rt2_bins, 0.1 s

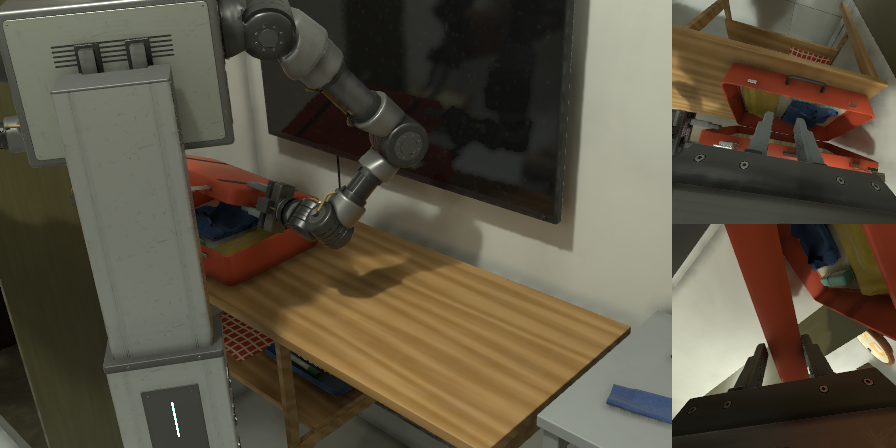R 350 -195 967, 82 57 0, -26 36 -90, 47. L 366 72 986, 33 -47 -82, 82 57 0, 30. Base. Camera -1388 -179 1727, 89 -11 -44, -16 -99 -7

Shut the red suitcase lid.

0 126 131 121 120 122 128 147 128 128 128 128 128 128 186 128 128 128
